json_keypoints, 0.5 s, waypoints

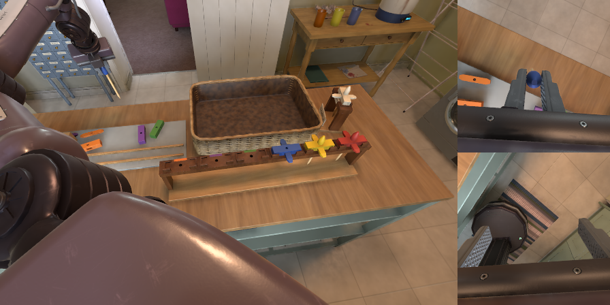R 496 -364 1176, 0 0 -100, 0 -100 0, 110. L 380 799 1129, 19 41 -89, 90 -43 -1, 17. Base. Head 36 54. Camera 114 46 1542, 47 35 -81, 59 -80 0
{"right": {"points": [496.0, -363.5, 1295.5, 495.8, -298.7, 1175.4, 495.6, -428.7, 1175.6]}, "left": {"points": [357.2, 750.1, 1235.8, 396.9, 791.4, 1128.8, 363.4, 807.4, 1129.0]}, "base": [0.0, 0.0, 0.000], "head": [0.635, 0.946]}

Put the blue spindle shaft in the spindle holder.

{"right": {"points": [496.1, -363.6, 1295.4, 495.8, -298.7, 1175.4, 495.7, -428.7, 1175.5]}, "left": {"points": [473.4, 594.4, 1264.8, 510.0, 632.9, 1156.7, 493.4, 643.9, 1156.9]}, "base": [0.1, 0.1, 0.000]}
